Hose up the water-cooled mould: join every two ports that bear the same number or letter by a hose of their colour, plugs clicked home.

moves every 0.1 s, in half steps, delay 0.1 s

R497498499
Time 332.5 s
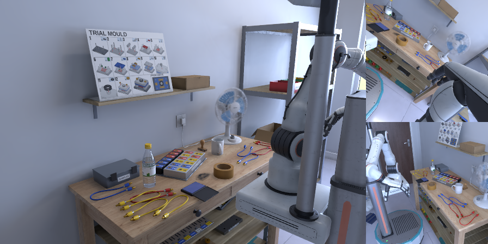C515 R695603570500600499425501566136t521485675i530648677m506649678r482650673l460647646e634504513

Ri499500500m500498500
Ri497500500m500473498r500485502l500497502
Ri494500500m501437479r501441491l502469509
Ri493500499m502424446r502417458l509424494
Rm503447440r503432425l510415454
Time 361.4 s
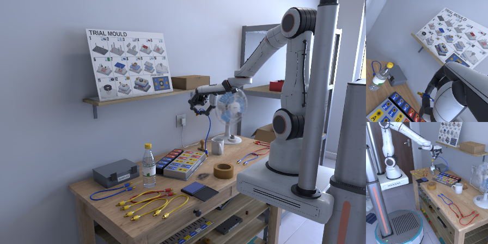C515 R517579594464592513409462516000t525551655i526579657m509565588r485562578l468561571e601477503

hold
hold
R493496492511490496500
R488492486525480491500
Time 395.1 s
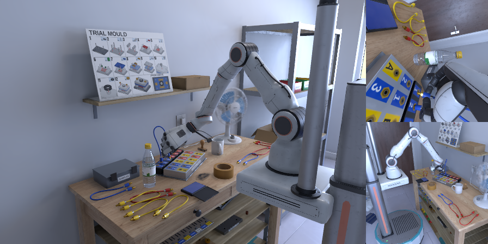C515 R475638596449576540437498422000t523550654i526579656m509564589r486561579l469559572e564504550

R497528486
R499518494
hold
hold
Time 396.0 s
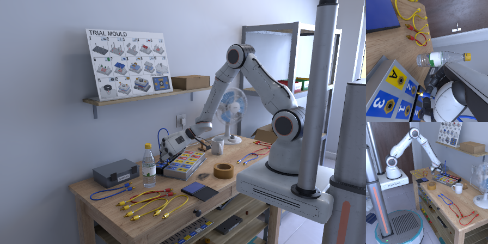C515 R474644593449575542435499424000t523550654i526579656m509564589r486561579l469559572e561506550

R503510494499502503500
R504510495
R507512496500500500500
R507510496
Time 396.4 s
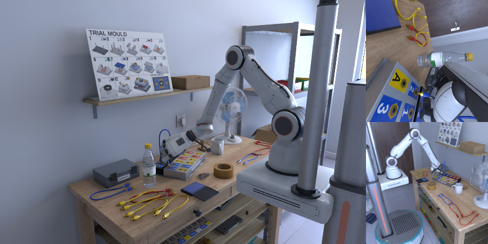C515 R474646592448575542434497425000t523550654i526579656m509564589r486561579l469559572e560507551

R508504493
R510504492
R512504493
R514506492
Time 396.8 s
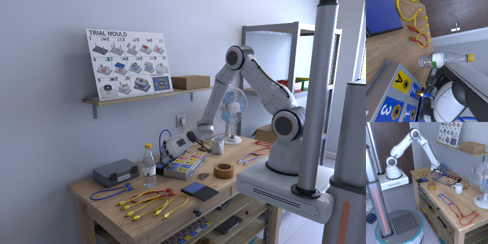C515 R475647591448575542434497425000t522550654i526579656m509564589r486561579l469559572e561507551

R515506490
R517508489
R518510488
R516508491t508530483i507470479
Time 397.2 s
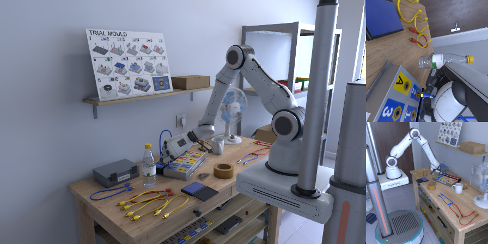C515 R476647590448575542434497425000t521551653i526579657m509564589r486561579l469559572e561507551

hold
hold
hold
hold
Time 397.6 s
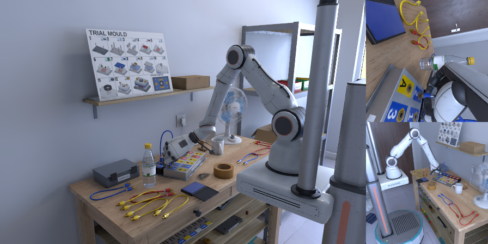C515 R478648589448575542434497425000t521551653i526580657m509564589r486561579l469559572e561507551

hold
hold
hold
hold
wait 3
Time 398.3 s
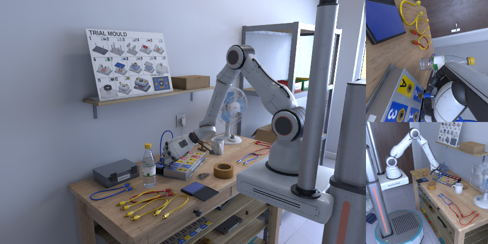C515 R478648589448575542434497425000t521551653i526579657m509564589r486561579l469559572e561507551

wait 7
R504502500496500502500
R505506502496500505500
R508512502
R509516500498500501500
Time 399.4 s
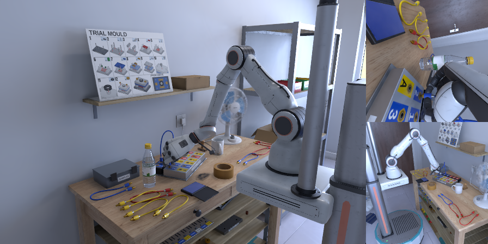C515 R478648589447574540434494425000t521551653i526579657m509564589r486561579l469559572e561508552

R509522500
R511524499
R512528498
R513532499
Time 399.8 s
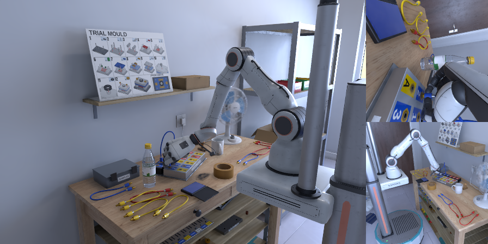C515 R478649589446574540435493425000t520551653i526580657m509564589r486561579l469559572e561509554

R513532499
hold
hold
R508516498
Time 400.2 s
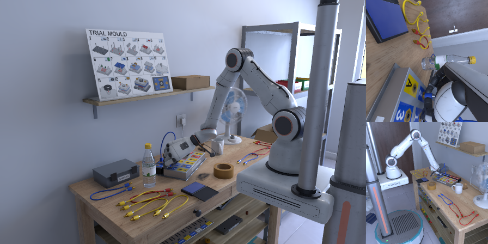C515 R478651589446574540435493425000t519552653i526580656m509564589r486561579l469559572e561510554

R505510497
R504504498
R502498499
R502496499
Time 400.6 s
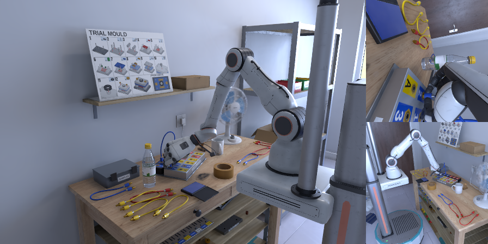C515 R478650590447575540434493425000t520551653i526579656m509564589r486561579l469559572e561510554

R502494499
hold
R502494499
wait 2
Rt507526486i506474483m500500501r500500501l500500501
Rt505509496i502492494m500499507r500498506l501499502
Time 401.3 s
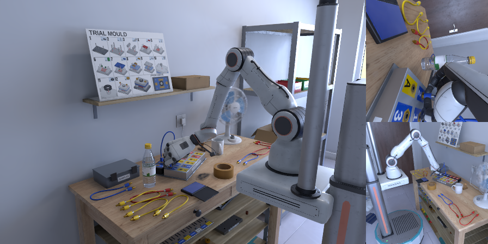C515 R478650589446574540435493425000t521551653i526579656m509564589r486561579l469559572e561509554

Rt502488502i498514501m500498513r500497512l501497506
Rt502481503i497523501m500500509r500499508l501497510
Rt500479503i496524502m499500505r500499506l501498508
Rt500489501i498512501m499500508r500500505l501499505
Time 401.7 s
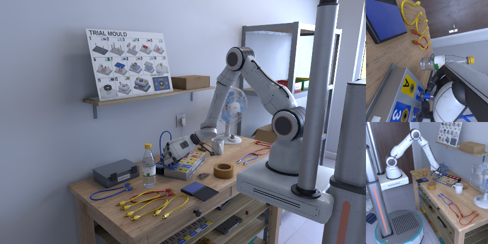C515 R478649589446574540435493425022t523536656i524597657m509562600r486558589l469556581e561509553

Rt500498500i500502500m499500508r500500506
Ri500498500m500501508r500500507l500500502
Rl500500501
Rr499499503
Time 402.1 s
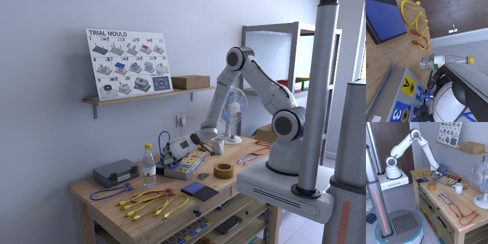C515 R479649590446574540434493425030t523531657i523603658m509561606r486557596l470555585e561509553

hold
Rm500502503
R500498496r500499500
R503490494r500500499
R507480492m499502502
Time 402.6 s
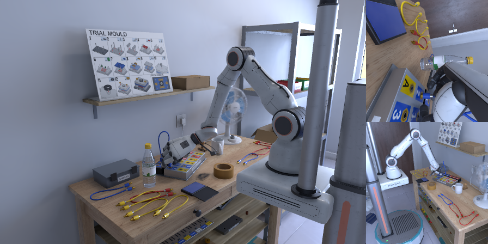C515 R479648589446574540434493425030t523531656i523602658m509562607r485556597l470555585e562508553

R510470490
R517458486m500500498r501501499
R524446485m500499497r501501498
R528432480
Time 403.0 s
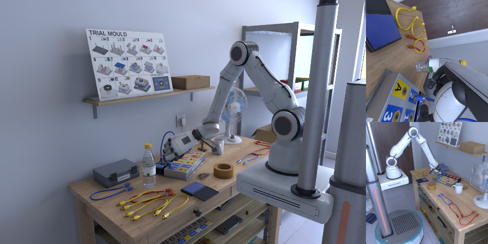C515 R481641587446574540434493425030t523531656i523602658m508563608r486557595l470555585e565503549

R532416475r500500499
R536404474
R537404475
R535404476
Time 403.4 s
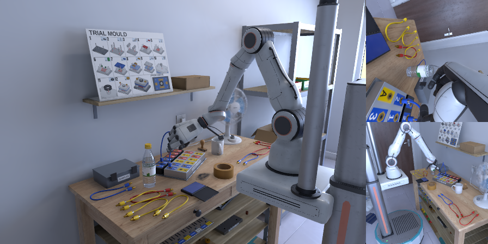C515 R488622582446574540434493425030t523531656i523602658m508562606r486557594l470555585e575490537

R532404475
R532406475
R531412478
R524436485
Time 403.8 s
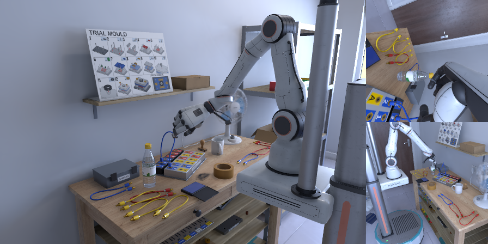C515 R496600576447574540434494425030t523531656i523602658m508562606r486557594l470555585e592480516

R511470491
hold
hold
hold
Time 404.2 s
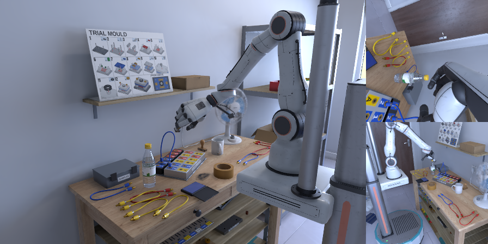C515 R498596575447575540434494425030t523531656i523602658m508562606r486557594l470555585e594479512

R484498468499492498500t501505498i501494498
R467498431499484494500t502511498i502489498
R459498413500482491500t500503499i500498499m500500499r500500499l500500499
R458498407500480491500t501514495i502488495m501500496r500500496l501501497
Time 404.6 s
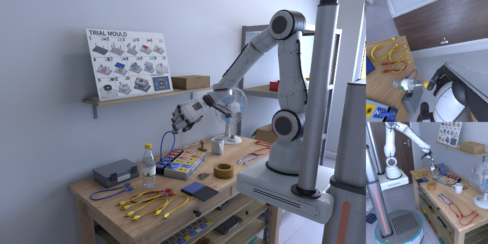C515 R493596565447577536440495420019t524538655i524595656m508562606r486557594l470555585e594479511

R457498405500478491500t500502500i500496500m501500500r499500500l501500500
R456496408498478492500m500500501
R460496415496480493500t500498502r500500502
R466498423497482495500t501507497i502491496m500500498r500500498l500500499
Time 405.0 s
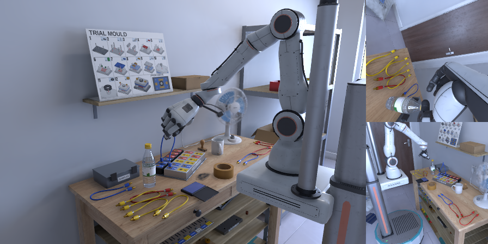C515 R483596545448581528452500412013t524541654i525591656m509562605r486557594l470555584e593478508

R482498455499488498500t501500500i500500501m500500501r501500500l500500501
R496500484t500498501i499502501r500500501l500500501
Ri499505502r500500501
hold
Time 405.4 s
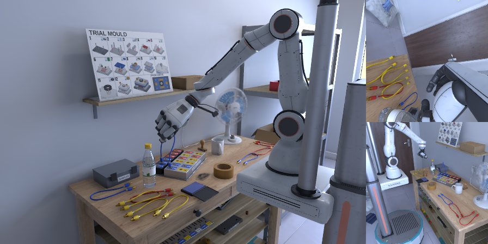C515 R479596537448582524458501409012t525543654i525590656m509562606r486557594l470555585e591478507

hold
R501498502
B501504500
B502514500
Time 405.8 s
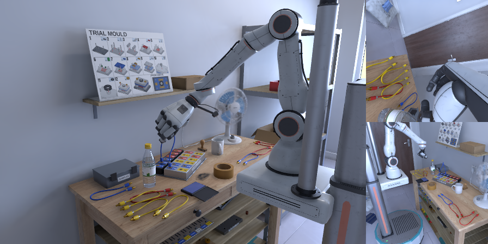C515 R479596537448582524459500409013t524542655i525591656m509562606r486557594l470555585e591478507

B504529500
B507543500
B509552500
B509556500
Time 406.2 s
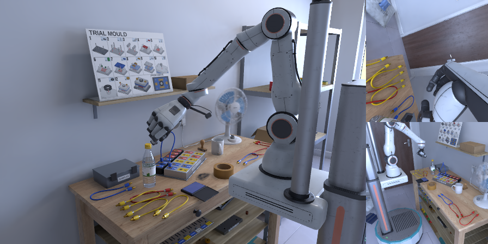C515 R468596528447582523459499409013t524542655i525591656m509562606r486557594l470555585e582479500

B508554500
B507546500
B506536500
B503522500
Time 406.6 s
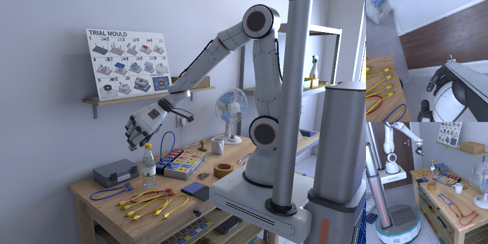C515 R450596513448582524459500409013t524542655i525591656m509562606r486557594l470555585e564478485

hold
hold
hold
hold
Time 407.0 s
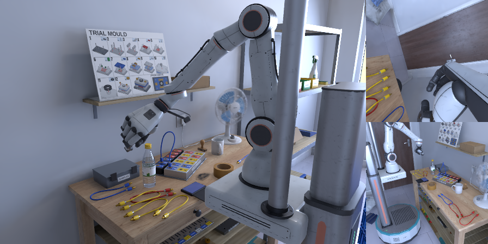C515 R448596511448582524458500409013t524542655i525591656m509562606r486557594l470555585e560478482

hold
hold
hold
R513516495506492490500
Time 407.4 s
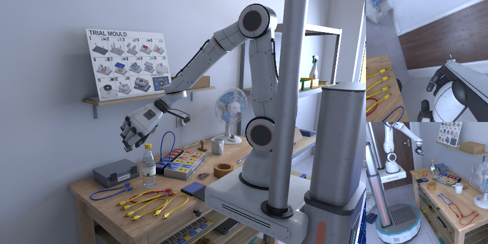C515 R448596511448582524459500409013t524542655i525591656m509562606r486557594l470555585e560478482

R523534492514484481500
R513540499514480476500
R497538506512478475500
R468544513504476475500
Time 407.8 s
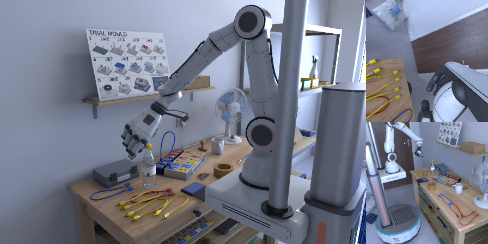C515 R451604511456586525471513405013t524542655i525591656m509562606r486557594l470555585e556479483

R441548514500476475500
R436554512497478474500
R442562507498478471500
R456566504501478472500
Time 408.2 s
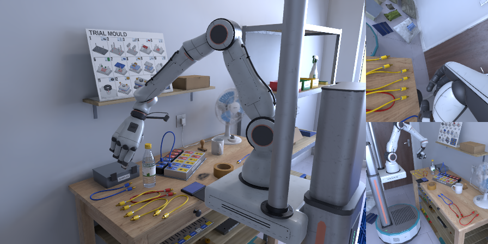C515 R440616513471594519492517402013t524542655i525591656m509562606r486557594l470555585e535487493

R468566499503478473500
R477564499508480473500
R483562498511482474500
R486560499512482473500
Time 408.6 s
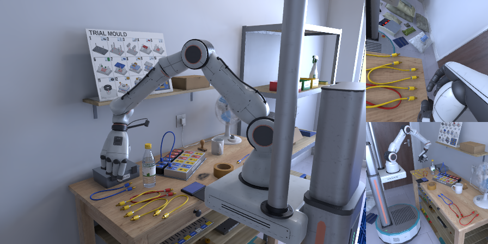C515 R434631514490598519512520403013t524542655i525591656m509562606r486557594l470555585e514503499

R489556504517482472500
R491552509518484474500
R492548511519484476500
R491544521521484477500
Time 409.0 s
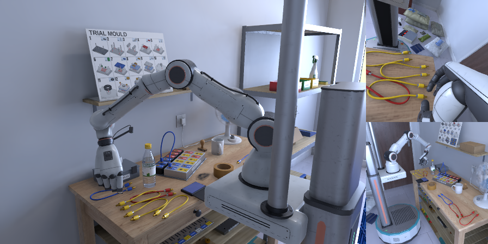C515 R432643516508595530530526408013t524542655i525591656m509562606r486557594l470555585e499520498

R488536532520484478500
R489522550511484483500
R489508568499486487500
R495496574492488493500
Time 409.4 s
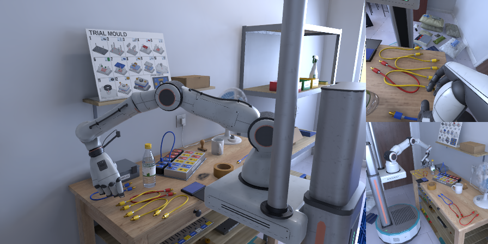C515 R430650525518589541545529416013t524542655i525591656m509562606r486557594l470555585e490539498

R499492569489488497500
R502490554492492498500
R505492538495494498500
R504494520
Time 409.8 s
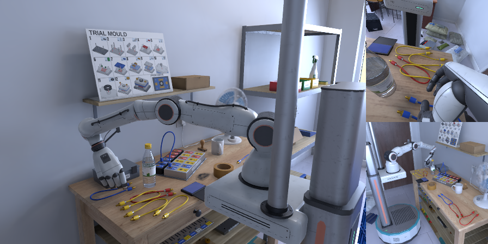C515 R430649538519592535552521417013t524542655i525591656m509562606r486557594l470555585e489554505

hold
hold
hold
hold
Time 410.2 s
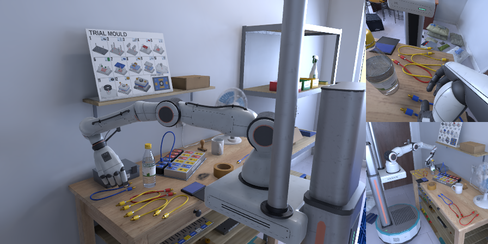C515 R430648540518592535553521418013t524542655i525591656m509562606r486557594l470555585e489557506

hold
R504496500
hold
hold
hold
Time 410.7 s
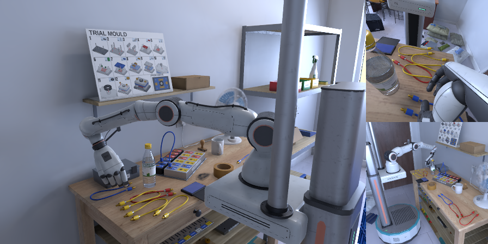C515 R430648540518592535553521418013t524542655i525591656m509562606r486557594l470555585e489556506

R511510508499498498500
R518524513497498499500
R522532515495496498500
R520532516492494498500
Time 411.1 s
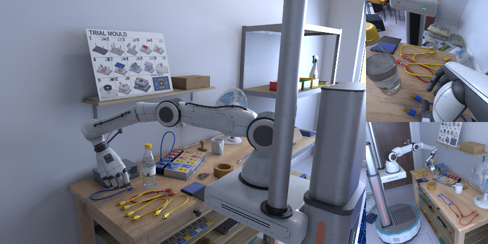C515 R432652542519592534554519418013t524542655i525591656m509562606r486557594l470555585e489557507

R516532512
R512528509
R510522506
R507518505
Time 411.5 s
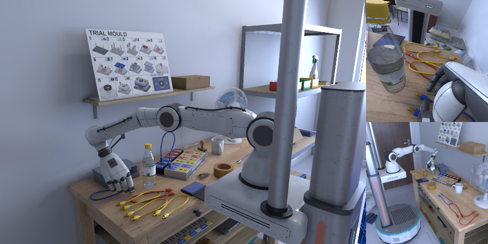C515 R435659544519593531556516419013t524542655i525591656m509562606r486557594l470555585e490562509

R505514502
R504510500
R505504497498500501500
R506504494497504499500
